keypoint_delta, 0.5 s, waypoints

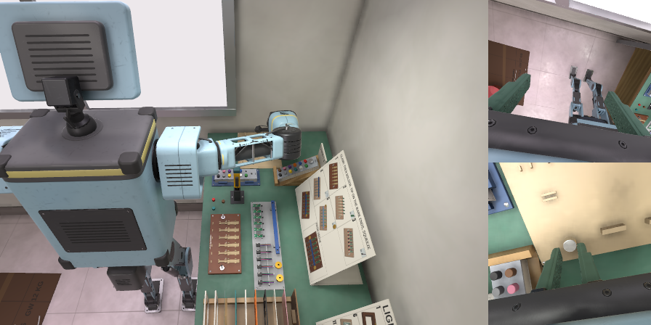R 147 1097 968, 0 100 1, -2 -1 100, 24. L -694 671 969, 0 100 0, 100 0 3, 110. Base. Camera 1146, 0 77 64, 100 0 0

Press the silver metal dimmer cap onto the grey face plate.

R500535499500499490500499510 L500500500 B500500500
